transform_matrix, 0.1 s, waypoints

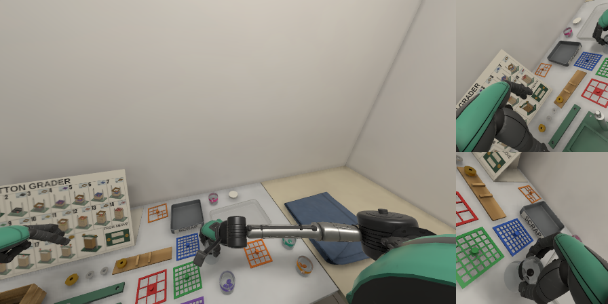R 411 -108 56, 0 1 -100, 95 30 0, 40, tips 15 18 124, 24 73 125, 6 75 125, -10 43 56, -22 42 51. L 403 269 251, 1 0 -100, -87 49 -1, 96, tips 15 12 123, 24 -105 124, 6 -106 125, -10 -40 66, -22 -39 60. Base. Camera 105 -35 617, 80 -35 -48, -39 -92 2
right matrix: -0.299 0.954 -0.002 0.411 0.954 0.299 0.011 -0.108 0.011 0.002 -1.000 0.056; gripper: 0.040; thumb: 0.015 0.018 0.124; index: 0.024 0.073 0.125; middle: 0.006 0.075 0.125; ring: -0.010 0.043 0.056; little: -0.022 0.042 0.051
left matrix: -0.486 -0.874 0.008 0.403 -0.874 0.486 0.003 0.269 -0.007 -0.006 -1.000 0.251; gripper: 0.096; thumb: 0.015 0.012 0.123; index: 0.024 -0.105 0.124; middle: 0.006 -0.106 0.125; ring: -0.010 -0.040 0.066; little: -0.022 -0.039 0.060
base: 0.000 0.000 0.000

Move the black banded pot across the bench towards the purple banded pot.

right matrix: -0.302 0.953 -0.005 0.411 0.953 0.302 -0.003 -0.108 -0.001 -0.006 -1.000 0.054; gripper: 0.026; thumb: 0.017 0.038 0.120; index: 0.023 0.062 0.123; middle: 0.006 0.064 0.122; ring: -0.010 0.043 0.055; little: -0.021 0.042 0.051
left matrix: -0.486 -0.874 0.008 0.403 -0.874 0.486 0.003 0.269 -0.007 -0.006 -1.000 0.250; index: 0.023 -0.106 0.124; little: -0.021 -0.038 0.061
base: 0.000 0.000 0.001
